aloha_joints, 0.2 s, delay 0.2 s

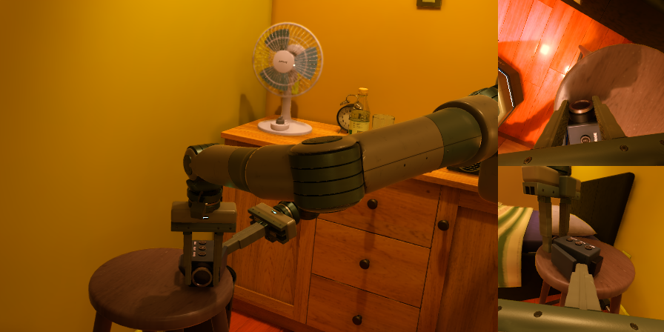R joints 62 -19 -103 60 -38 -2 -73, 515 493 673, 12 96 -26, 99 -13 1, 0. L joints 34 87 -47 101 -94 75 -26, 454 613 668, 4 -3 -100, 64 77 0, 45. Torso joints 519. Camera -345 1292 1256, 67 -67 -31, -69 -72 5
[0.589, 1.513, -0.825, 1.767, -1.647, 1.304, -0.452, 0.35, 1.091, -0.324, -1.795, 1.043, -0.665, -0.028, -1.282, 0.00, 0.519]

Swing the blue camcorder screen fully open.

[0.590, 1.513, -0.824, 1.767, -1.643, 1.301, -0.448, 0.31, 1.155, -0.291, -1.923, 1.242, -0.590, -0.211, -1.252, 0.00, 0.519]
